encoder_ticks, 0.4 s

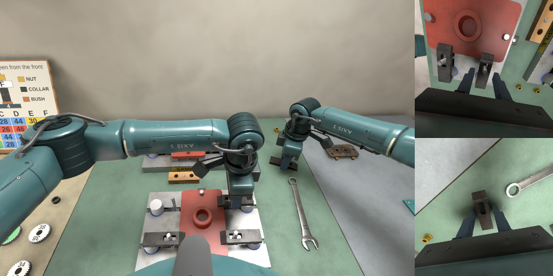R joints 67 41 -83 72 -104 77 -36, 538 -288 878, 0 0 -100, -92 40 0, 40. L joints 75 1 -91 90 -105 89 -3, 377 -86 953, 0 -1 -100, 100 -3 0, 41. Torso joints 474. Base. Camera 112 -5 1406, 72 -4 -69, -5 -100 0
2814,2520,1106,2862,869,2927,1642,40,2906,2061,1018,3067,858,3056,2016,41,474,0,0,2048

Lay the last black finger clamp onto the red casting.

2812,2518,1105,2859,868,2925,1641,15,2944,2243,1049,3273,902,3090,1971,41,474,0,0,2048
